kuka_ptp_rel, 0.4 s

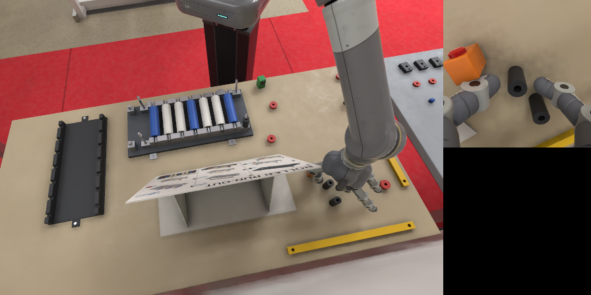R joints -58 64 -4 67 -6 53 -53, 445 586 890, 0 6 -100, 0 100 6, 38, tips 0 -32 176, 30 125 157, 0 30 178, -30 122 159. Torso joints 879. Base. Camera 778 403 1594, -38 -22 -90, -44 90 -3

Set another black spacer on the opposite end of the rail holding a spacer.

PTP_REL {A1 -0.02, A2 0.05, A3 0.00, A4 -0.05, A5 0.00, A6 -0.01, A7 0.02}
GRIP(2.7)
SET_thumb({thumb_x 0.0, thumb_y 11.9, thumb_z -2.4})
SET_index({index_x 0.0, index_y -2.1, index_z 2.1})
SET_middle({middle_x 0.0, middle_y -16.4, middle_z -2.8})
SET_ring({ring_x 0.0, ring_y -1.2, ring_z 1.1})
